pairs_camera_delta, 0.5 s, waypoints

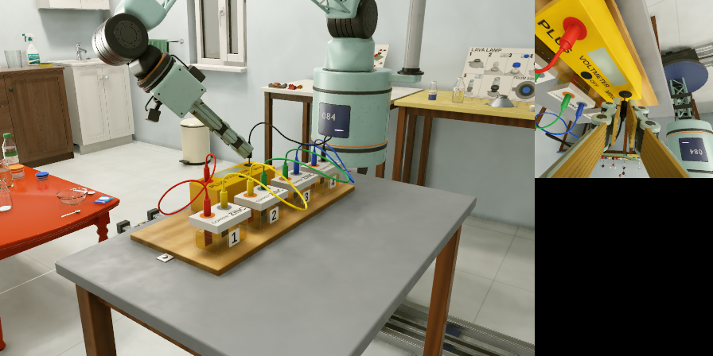R -61 -72 1032, 65 57 50, -40 -31 86, 11. Camera 388, 0 -95 -32

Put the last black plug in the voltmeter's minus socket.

position x=+0 y=+19 z=+7 rotation rx=-0.4 ry=-0.2 rz=+0.3 grip=-11
